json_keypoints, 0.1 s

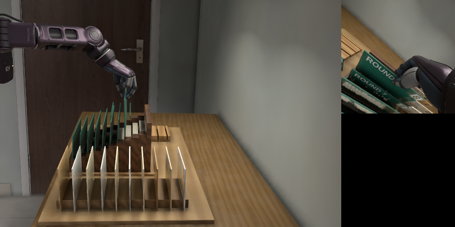R 551 -292 233, 6 0 -100, 100 -2 6, 0, tips 12 34 104, 19 45 105, 5 45 105, -9 36 47, -19 35 42. Base. Camera 567 -1555 521, 10 96 -26, 100 -9 4
{"arm": {"points": [543.3, -292.3, 352.7, 540.9, -291.7, 232.3, 560.9, -292.2, 233.5], "thumb": [12.3, 34.2, 104.4], "index": [19.4, 45.2, 105.2], "middle": [5.0, 45.5, 105.2], "ring": [-8.7, 36.1, 46.8], "little": [-18.5, 35.3, 42.5]}, "base": [0.0, 0.0, 0.000]}

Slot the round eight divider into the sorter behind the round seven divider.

{"arm": {"points": [542.2, -305.8, 353.8, 537.6, -296.4, 233.8, 557.9, -296.7, 234.7], "thumb": [13.4, 46.4, 99.9], "index": [18.9, 39.6, 102.7], "middle": [4.7, 40.0, 102.8], "ring": [-8.9, 35.4, 47.3], "little": [-18.2, 35.3, 42.4]}, "base": [0.0, -0.2, 0.000]}
